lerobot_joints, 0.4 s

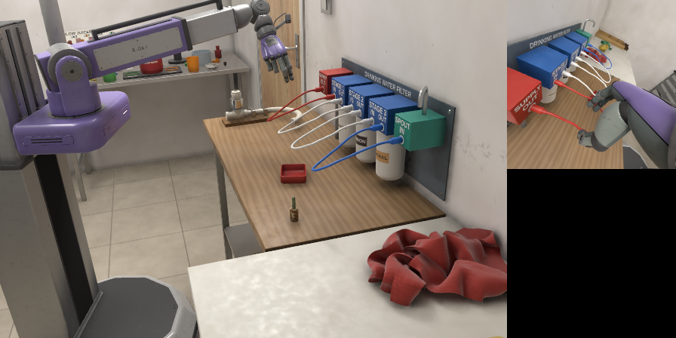R joints -32 97 144 -38 -96 111, 663 239 1047, 25 8 -96, 20 -98 -3, 46, tips 15 17 122, 24 78 123, 6 78 123, -9 31 78, -19 32 70. Torso joints 660. Base. Camera 682 -1296 1415, -9 91 -41, 100 7 -6
{"j1.pos": -32.0, "j2.pos": 97.4, "j3.pos": 143.8, "j4.pos": -38.4, "j5.pos": -96.0, "j6.pos": 111.0, "grip.pos": 49, "thumb_x.pos": 15.0, "thumb_y.pos": 17.3, "thumb_z.pos": 122.1, "index_x.pos": 23.5, "index_y.pos": 77.8, "index_z.pos": 122.9, "middle_x.pos": 6.3, "middle_y.pos": 77.9, "middle_z.pos": 122.8, "ring_x.pos": -9.0, "ring_y.pos": 31.1, "ring_z.pos": 78.0, "little_x.pos": -18.5, "little_y.pos": 32.2, "little_z.pos": 70.3, "t1.pos": 660.3, "forward.pos": 0.0, "left.pos": 0.0, "turn_left.pos": 0.0}

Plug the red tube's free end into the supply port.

{"j1.pos": -35.0, "j2.pos": 102.0, "j3.pos": 31.1, "j4.pos": -42.7, "j5.pos": -86.8, "j6.pos": 121.7, "grip.pos": 49, "thumb_x.pos": 15.1, "thumb_y.pos": 17.3, "thumb_z.pos": 122.2, "index_x.pos": 23.4, "index_y.pos": 78.1, "index_z.pos": 123.0, "middle_x.pos": 6.3, "middle_y.pos": 77.7, "middle_z.pos": 122.7, "ring_x.pos": -9.1, "ring_y.pos": 31.0, "ring_z.pos": 77.7, "little_x.pos": -17.3, "little_y.pos": 31.8, "little_z.pos": 70.0, "t1.pos": 660.3, "forward.pos": 0.2, "left.pos": 0.1, "turn_left.pos": 0.0}
